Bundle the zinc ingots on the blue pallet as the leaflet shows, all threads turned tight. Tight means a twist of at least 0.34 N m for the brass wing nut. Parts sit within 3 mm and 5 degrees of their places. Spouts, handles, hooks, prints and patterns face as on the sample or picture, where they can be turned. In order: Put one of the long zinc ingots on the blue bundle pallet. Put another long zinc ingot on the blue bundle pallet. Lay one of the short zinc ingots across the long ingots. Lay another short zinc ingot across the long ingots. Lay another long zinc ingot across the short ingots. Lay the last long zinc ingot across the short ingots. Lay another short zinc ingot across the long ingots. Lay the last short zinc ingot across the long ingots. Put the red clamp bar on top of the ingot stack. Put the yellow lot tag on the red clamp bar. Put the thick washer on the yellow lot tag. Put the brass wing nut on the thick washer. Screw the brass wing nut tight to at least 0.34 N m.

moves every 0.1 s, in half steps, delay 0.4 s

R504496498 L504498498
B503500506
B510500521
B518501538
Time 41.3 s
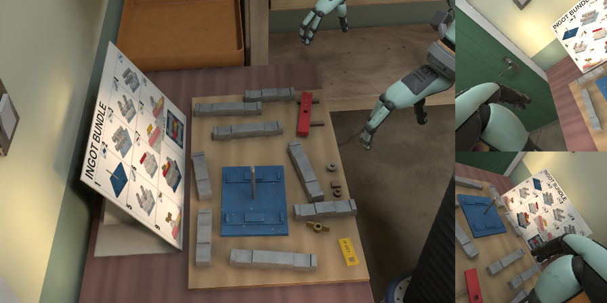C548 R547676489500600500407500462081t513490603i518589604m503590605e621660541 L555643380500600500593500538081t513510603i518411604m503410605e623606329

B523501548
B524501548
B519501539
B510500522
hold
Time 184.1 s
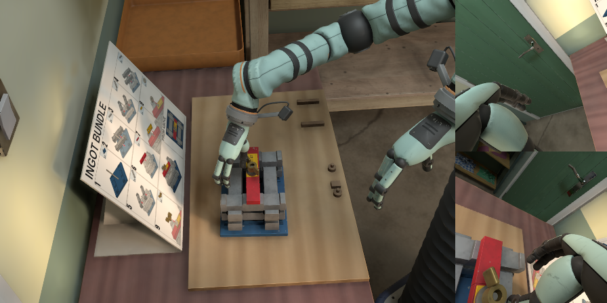C548 R494710420500600500442500419048t511512604i518573605m503573605e564671486 L552644356500600500584500553081t513510603i518411604m503410605e626582318

R512496462t506493501
R498496461t508496501
R486496464t510499501e485506461
R475496472t510503501
R467496488t508506501
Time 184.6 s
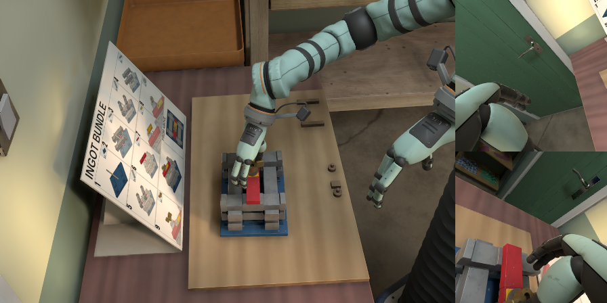C548 R502710415500600501442500418057t506503604i518573605m503573605e566673486 L552644356500600500585500553081t513510603i518411604m503410605e626582318

R465496502t506509501
R468496516t502511500
R475496526t499511500
R487498536t496510500
R502498539t494506500
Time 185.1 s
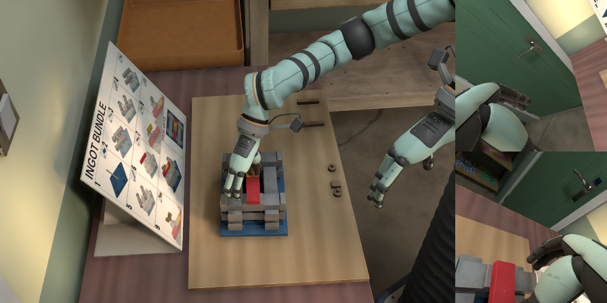C548 R496710410501600500442501418063t517497604i518573605m503573605e562672478 L553644356500600500584500553081t513510603i518411604m503410605e626582318

R518500536t493502500
R531500529t492498500
R539498514t493495500
R540496500t496493500
R537496484t499491500
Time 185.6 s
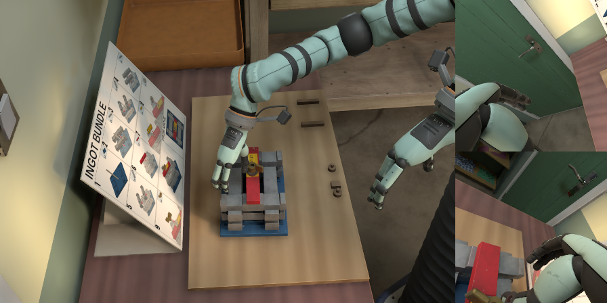C548 R493710419500600500442500419046t517514604i518573605m503573605e563671483 L552644355500600500584500554081t513510603i518411604m503410605e626582318

R530496471t502490500
R519498461t504492500
R504498460t507494500
R490496462t509497501
R478496469t510500501
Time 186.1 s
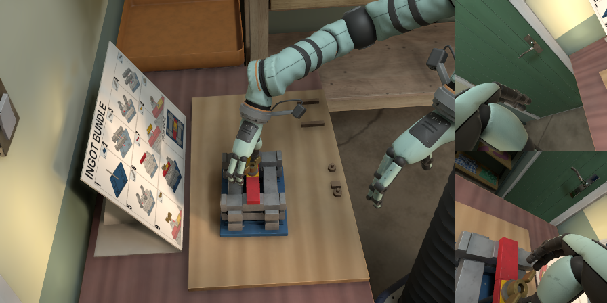C548 R502710418500600500442500418052t506508604i518573605m503573605e566672488 L552644356500600500585500553081t513510603i518411604m503410605e626582318

R469496482t509503501
R466496495t507506501
R467496510t504508501
R471496523t500510501
R482496531t497510500
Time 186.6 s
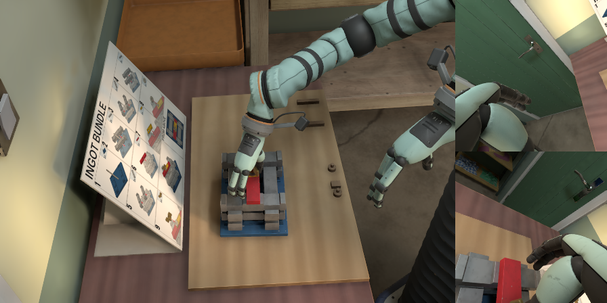C548 R499711411500600500442501418062t512498604i518573605m503573605e562672480 L553644356500600500585500553081t513510603i518411604m503410605e626582318

R494498537t495507500
R498500528t493503500
Rt492500500
Rt492497500
Rt494496500
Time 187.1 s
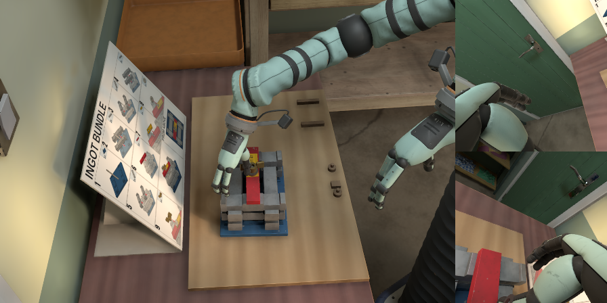C548 R492710415500600500442501419052t521508605i518573605m503573605e561670481 L553644355500600500584500554081t513510603i518411604m503410605e626582318

R507494501t495495499
R516494510t497494499e512508510
R528496520t499494499
R535498516t500494500
R540498504t501494500
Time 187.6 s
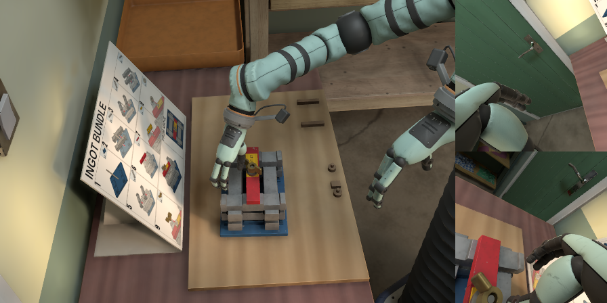C548 R492711418500600500442500418050t511511605i518573605m503573605e562670482 L552644356500600500584500553081t513510603i518411604m503410605e626582318

R538496490t502495500
R531496478t503495500
R521498467t504496500
R511498459t505497500
R495496460t507499500
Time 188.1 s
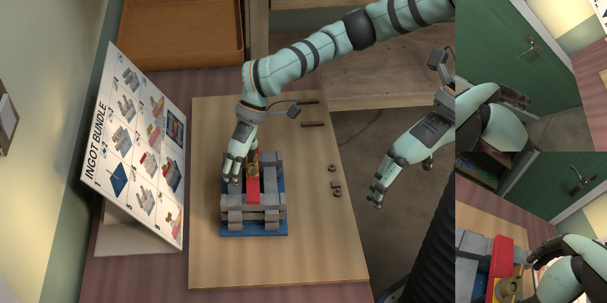C548 R499711420500600500442500418054t509507604i518573605m503573605e566672488 L552644356500600500585500553081t513510603i518411604m503410605e626582318

R483496466t508501501
R471496479t508503501
R466496490t506504501
R466496504t503507501
R469496518t500509501
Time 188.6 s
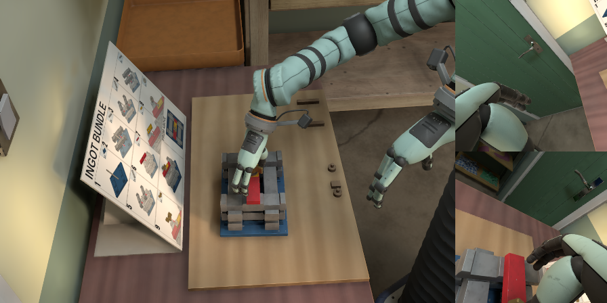C548 R500711411500600501442501418060t511500604i518573605m503573605e564673482 L552644356500600500585500553081t513510603i518411604m503410605e626582318

R479496529t497510500
R489496537
R506498539t493505500
R521500537t492500500
R532498524t493497500
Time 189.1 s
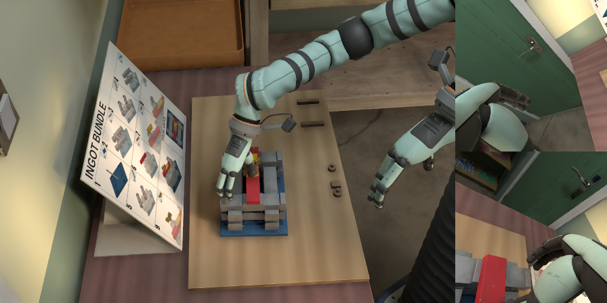C548 R493711413500600500442500418057t520503605i518573605m503573605e561671479 L553644355500600500584500554081t513510603i518411604m503410605e626582318

R538496510t496495500
R535496498t498493500
R526496494t500492500
R515496495t501492499
R509498500t503493499
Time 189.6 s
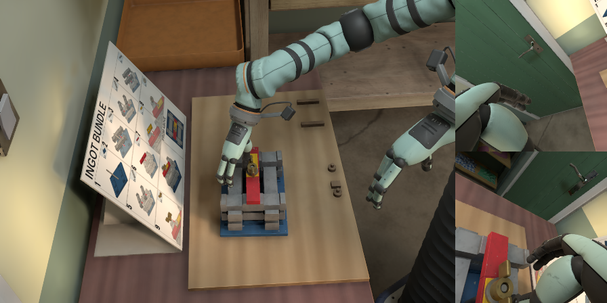C548 R497711421500600500442500418047t510513605i518573605m503573605e565671487 L552644356500600500584500553081t513510603i518411604m503410605e626582318

R512498510t504493499
R514496515t504494500e512506510
R510494511t503498500
Rt501502501
Rt500504501
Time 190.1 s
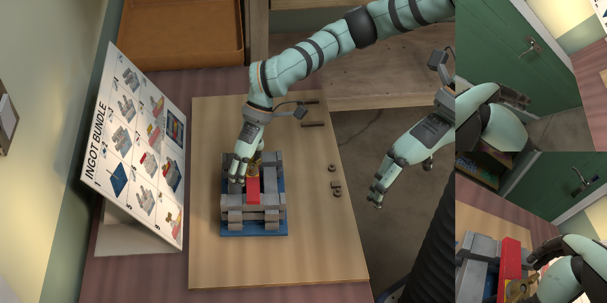C548 R501711421500600500442500418054t509506604i518573605m503573605e567672490 L552644355500600500584500553081t513510603i518411604m503410605e626582318

hold
Rt500502500
hold
R504496500500492500500t500497500i500504500m500504500
R504496500500476500500
